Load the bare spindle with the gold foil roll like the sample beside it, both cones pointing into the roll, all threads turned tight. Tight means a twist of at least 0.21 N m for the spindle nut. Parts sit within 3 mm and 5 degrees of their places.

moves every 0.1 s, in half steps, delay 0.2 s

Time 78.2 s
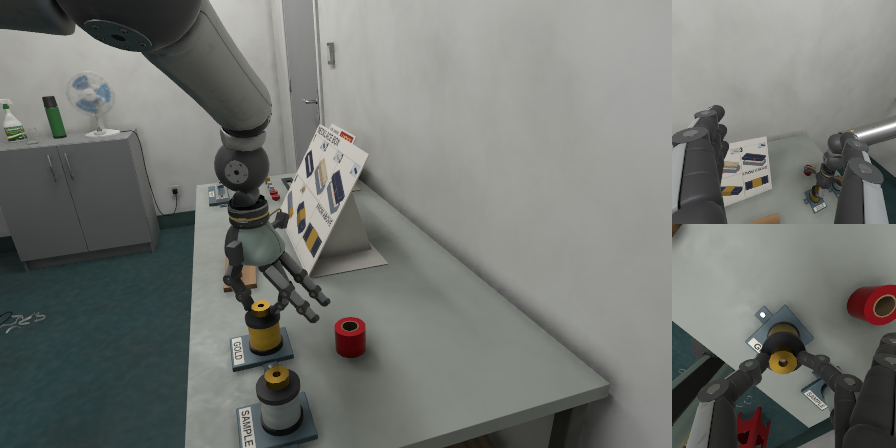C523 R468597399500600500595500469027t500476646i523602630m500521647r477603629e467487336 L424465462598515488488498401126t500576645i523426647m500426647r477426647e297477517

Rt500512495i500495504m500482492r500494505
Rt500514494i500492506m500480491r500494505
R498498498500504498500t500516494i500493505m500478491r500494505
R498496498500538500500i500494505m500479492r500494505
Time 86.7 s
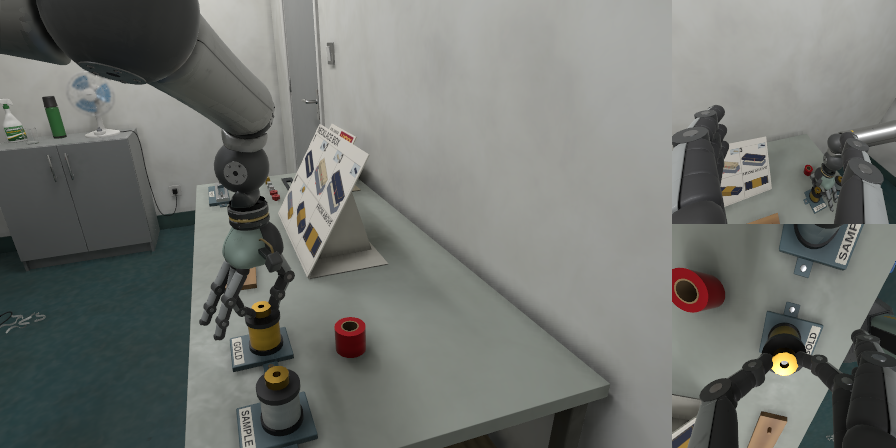C523 R468597398500600499409500459023t500479644i523581644m500520646r477586642e466493332 L424465461598515488488498401126t500576645i523426647m500426647r477426647e297477517

R495494510502598500500
R497494510502588500500
R499496510502574500500
R499494510502564498500
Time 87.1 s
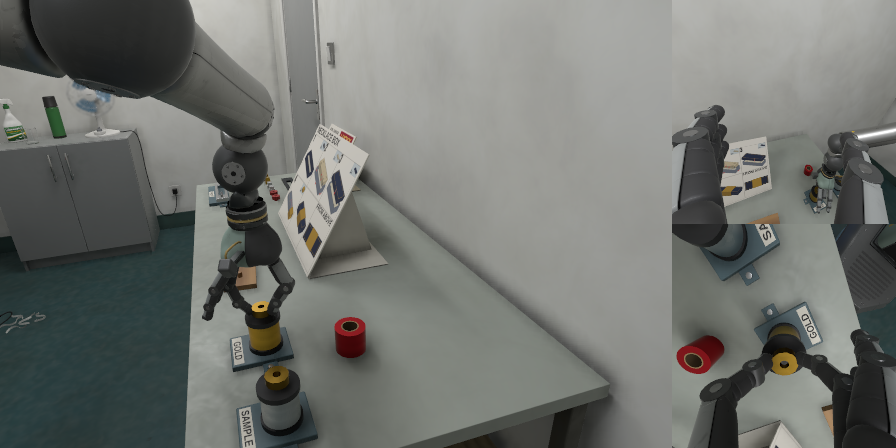C523 R467597398499600499404500527022t500479644i523581644m500520646r477586642e465495332 L424465461598515488488498401126t500576645i523426647m500426647r477426647e297477517

R501494510502560498500e501500506
R503494510502560498500
R503494510502560498500
R505494511502560498500
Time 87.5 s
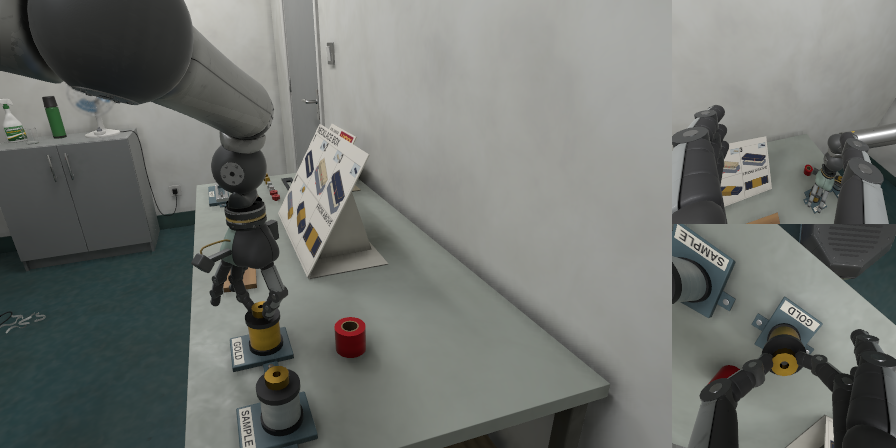C523 R466597398499600499425500567022t500480644i523581644m500520646r477586642e465496332 L424465461598515488488498401126t500576645i523426647m500426647r477426647e297477517

R507494511502560498500
R507494509502562498500
R509494509502562498500
R511494509502562498500
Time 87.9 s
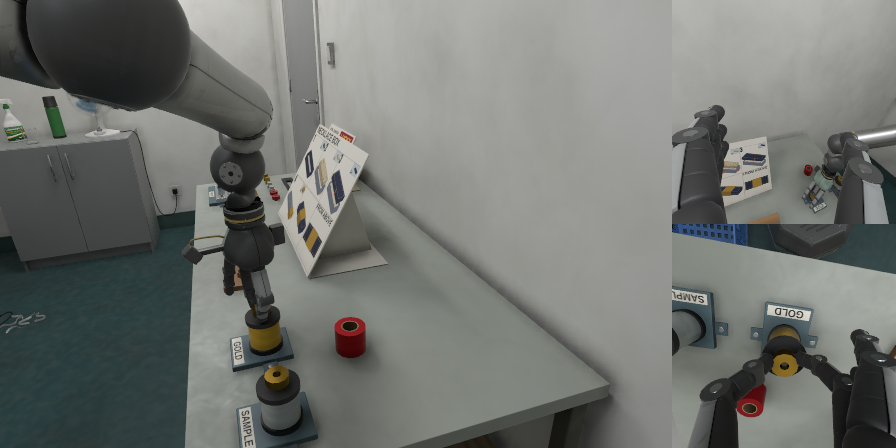C523 R466597398499600499460500592022t500480644i523581644m500519646r477586642e465497331 L423465461598515488488498401126t500576645i523426647m500426647r477426647e297477517

R511494507502562498500
R506496505502562498500e502496504
R504496504500562498500
R506496503500550498500
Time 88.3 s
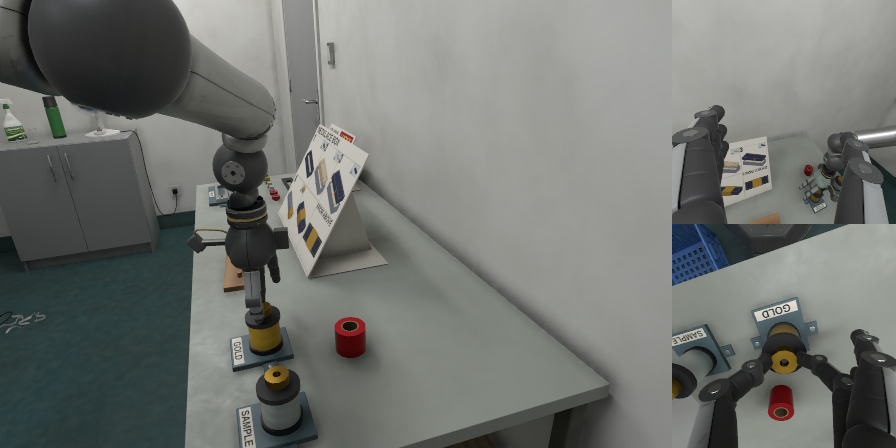C523 R467597399499600500503500600024t500478644i523581644m500519646r477586642e465498331 L424465462598515488488498401126t500576645i523426647m500426647r477426647e297477517

R510496501500526498500
hold
hold
hold
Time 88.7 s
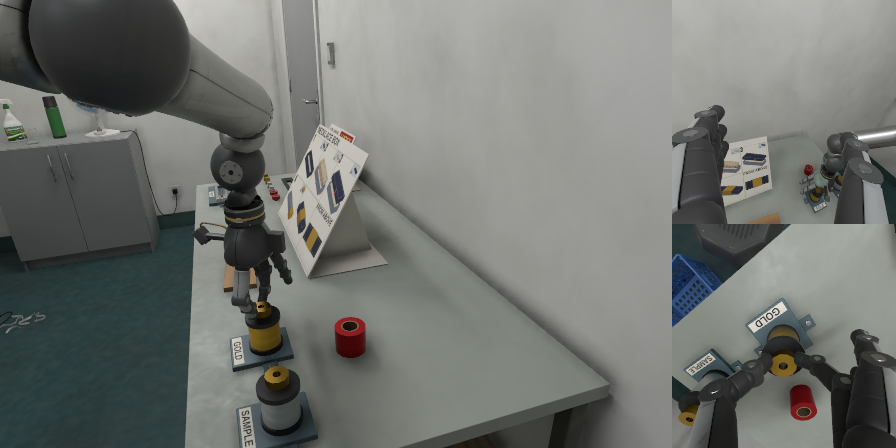C523 R466597400499600500524501597021t500479644i523581644m500517645r477586642e465498332 L423465462598515488488498401126t500576645i523426647m500426647r477426647e297477517

R512496497500524498500
R512496497500544498500
R513496495500550498500
R515496496500548498500
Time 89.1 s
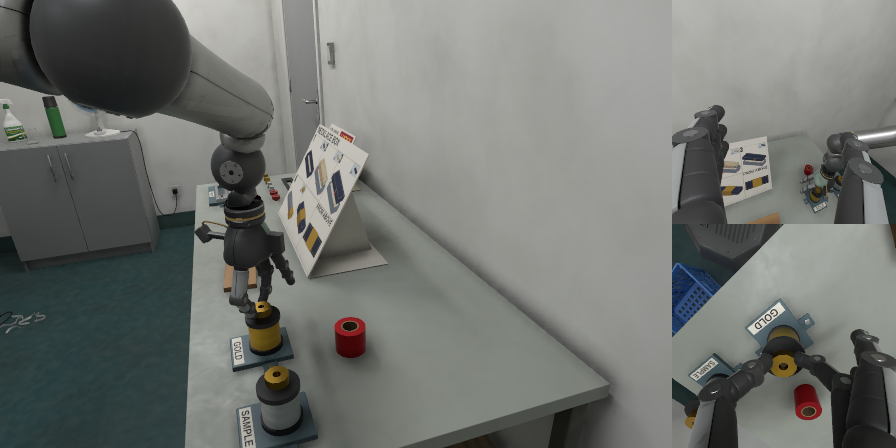C523 R465597400499600500538501592021t500479644i523581644m500517645r477586642e464499332 L423465462598515488488498401126t500576645i523426647m500426647r477426647e297477517

R515496494500532496500
R519496488498514496500
hold
hold
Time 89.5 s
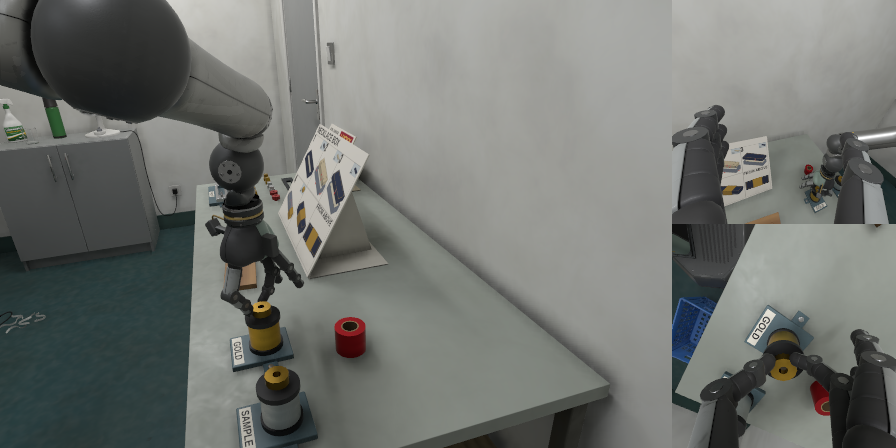C523 R465597401499600500557500582015t500481643i523581644m500514645r477586642e464500332 L423465462598515488488498401126t500576645i523426647m500426647r477426647e297477517

R520494486500500498500t500517493i500499500m500475487r500501500
R520492486500498498500t500506498m500491497
R520492486498496496500t500499500i500501500m500500501
R519490488498496496500i500501500m500500499r500499500
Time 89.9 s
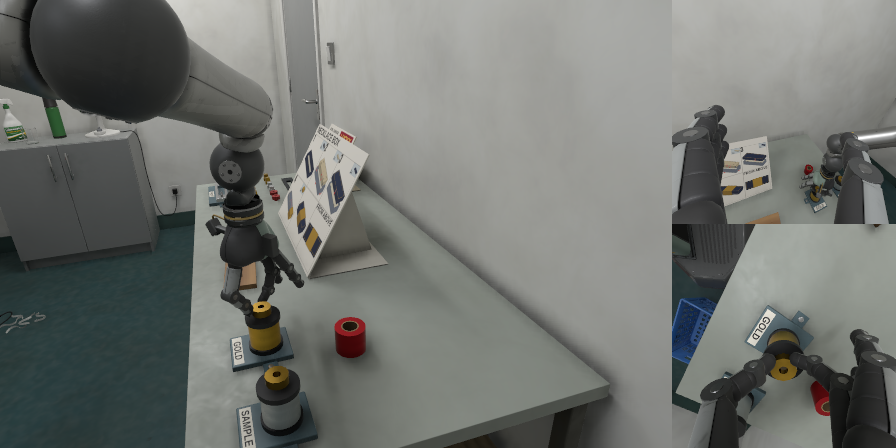C523 R465597401498600501556500583016t500481643i523580644m500514645r477587642e464499332 L423465462598515488488498401126t500576645i523426647m500426647r477426647e297477517

R517482488t500500499m500500499
R513472489500500498500t500502499r500502499e504478498
R502458496502498496500t500500499m500500499r500505497e506466497
R496444502505498492500t500493501i500509495m500509501r500507496e507454491
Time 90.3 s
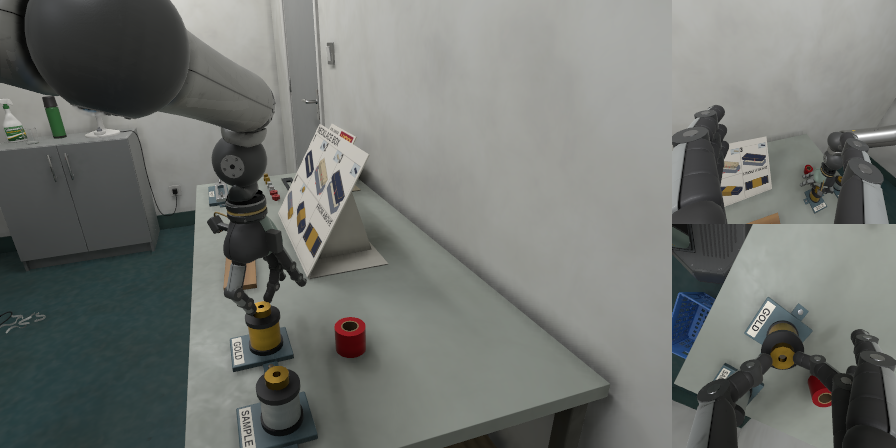C523 R468593399500600500554500584020t500478643i523581644m500516645r477582644e465497330 L424465461598515488488498401126t500576645i523426647m500426647r477426647e298477517

R492434499510496483500t500488501i500512493m500514501r500511492
R494432497513494473500t500485501i500512492m500516501r500509494
R494442495513494473500t500485501i500509494m500515501r500512491
R496452498513496477500t500485501i500508494m500514501
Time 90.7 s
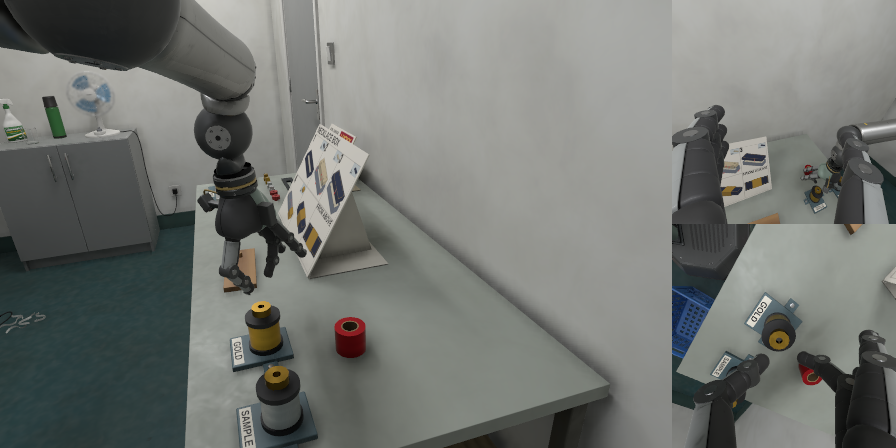C523 R467579399515598509549485586045t500468644i523592638m500530646r477593637e465489324 L424465462598515488488498401126t500576645i523426647m500426647r477426647e297477517

R498474500t500486500i500509493m500513500r500506495
Rt500490500r500505496
R498498502500500500500t500495500i500504496
hold
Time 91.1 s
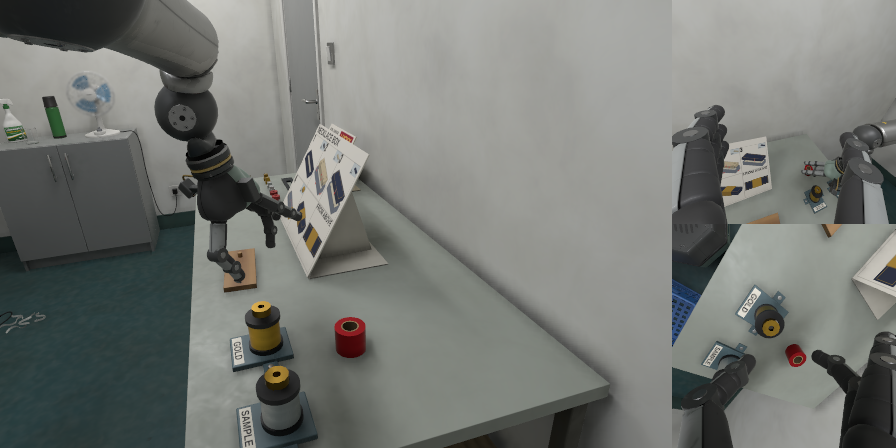C523 R467574399522597513547478585071t500455645i523600631m500543647r477600632e464487320 L424465461598515488488498401126t500576645i523426647m500426647r477426647e297477517

Ri500502498
Ri500503498m500501500r500501499
R498498498i500503498
Ri500503498
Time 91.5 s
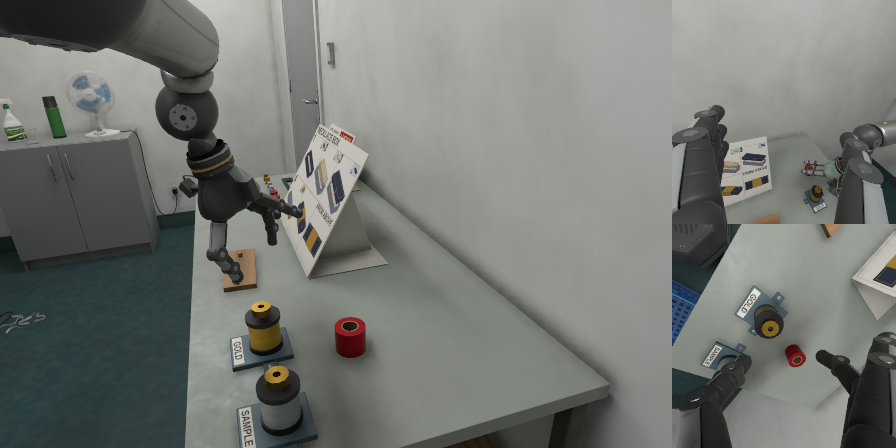C523 R467574399522597513547478585074t500453645i523600631m500545646r477602630e463487320 L424465462598515488488498401126t500576645i523426647m500426647r477426647e297477517

hold
hold
hold
hold
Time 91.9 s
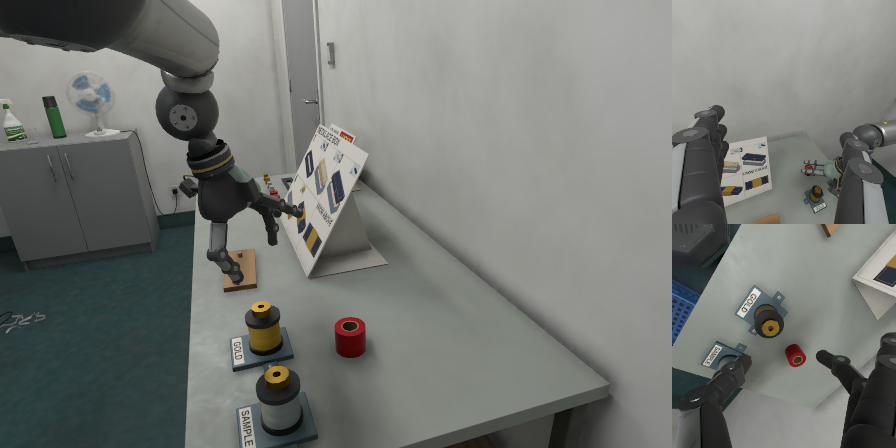C523 R468574399522597513547478585075t500453645i523602629m500545646r477603629e463487320 L424465462598515488488498401126t500576645i523426647m500426647r477426647e297477517

hold
hold
hold
hold
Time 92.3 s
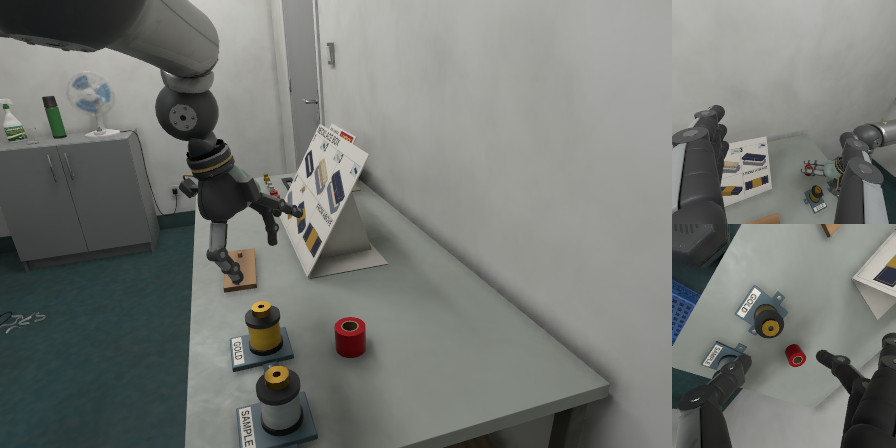C523 R467574399522597513547478585075t500453645i523603629m500545646r477603629e463487320 L424465462598515488488498401126t500576645i523426647m500426647r477426647e297477517

hold
hold
hold
hold
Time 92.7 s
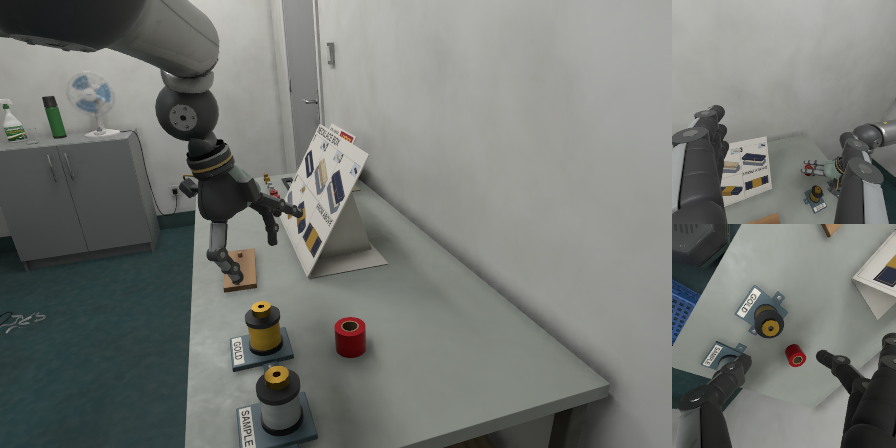C523 R467574399522597513547478585075t500453645i523603629m500545646r477603629e463487320 L424465462598515488488498401126t500576645i523426647m500426647r477426647e297477517

done
